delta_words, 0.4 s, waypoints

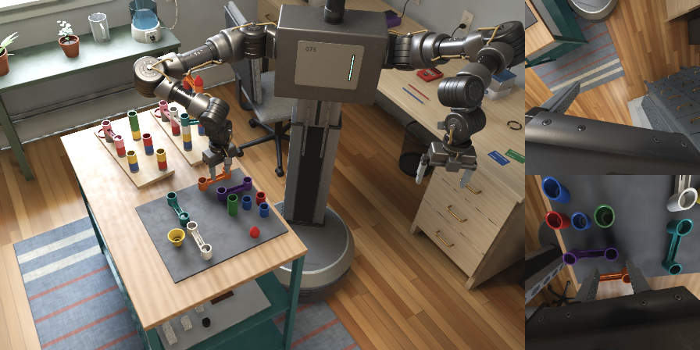R -112 1220 1213, 0 100 0, -80 0 -61, 48. L 527 949 933, 0 100 -1, 99 0 -11, 110. Base. Camera 1368, 2 71 70, 100 -3 0

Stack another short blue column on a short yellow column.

R right 147 down 35 near 67 tipaway 0 L right 0 B500500500
